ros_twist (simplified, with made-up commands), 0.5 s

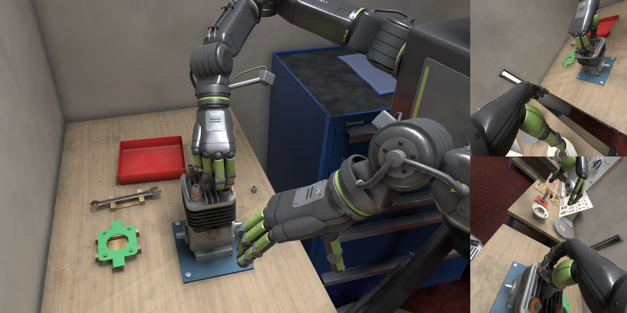R 448 -160 206, 2 2 -100, 31 95 2, 4, tips 16 37 124, 24 55 125, 6 56 125, -11 43 56, -22 42 51. L 453 112 276, 0 0 -100, -78 62 0, 96, tips 15 12 123, 21 -106 124, 4 -106 125, -13 -107 122, -28 -104 102. Base. Camera 667 438 706, -31 -76 -57, -93 38 0

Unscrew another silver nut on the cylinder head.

right_twist: {linear: {x: 0.001, y: 0.000, z: 0.002}, angular: {x: -0.15, y: -0.03, z: 2.01}}
right_gripper: {position: 0.000}
right_thumb: {thumb_x: 0.000, thumb_y: 0.000, thumb_z: 0.000}
right_index: {index_x: 0.000, index_y: 0.000, index_z: 0.000}
right_middle: {middle_x: 0.000, middle_y: 0.000, middle_z: 0.000}
right_ring: {ring_x: 0.000, ring_y: 0.000, ring_z: 0.000}
right_little: {little_x: 0.000, little_y: 0.000, little_z: 0.000}
left_twist: {linear: {x: 0.001, y: 0.001, z: 0.000}, angular: {x: 0.00, y: 0.00, z: 0.00}}
left_gripper: {position: 0.096}
left_thumb: {thumb_x: 0.000, thumb_y: 0.000, thumb_z: 0.000}
left_index: {index_x: 0.000, index_y: 0.000, index_z: 0.000}
left_middle: {middle_x: 0.000, middle_y: 0.000, middle_z: 0.000}
left_ring: {ring_x: 0.000, ring_y: 0.000, ring_z: 0.000}
left_little: {little_x: 0.000, little_y: 0.000, little_z: 0.000}
cmd_vel: {linear: {x: 0.000, y: 0.000}, angular: {z: 0.000}}
